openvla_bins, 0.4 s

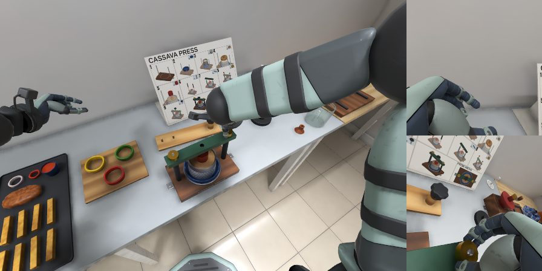R 78 -15 566, 0 64 77, 39 -71 59, 23, tips 10 21 104, 21 55 105, 6 57 105, -8 36 47. L -356 -86 506, 61 -5 79, 66 58 -47, 20, tips 13 -17 105, 13 -62 106, 6 -36 62, -8 -34 55. Base. Head -5 50. Camera 606, 0 -64 -77

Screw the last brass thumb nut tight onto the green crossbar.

128 128 128 128 128 128 73 121 104 137 130 139 132 129 142 133 128 128 128 128 128 128 128 128 128 63 128 128 128 128 128 128 128 128 128 128 128 128 128 128 128 128 128
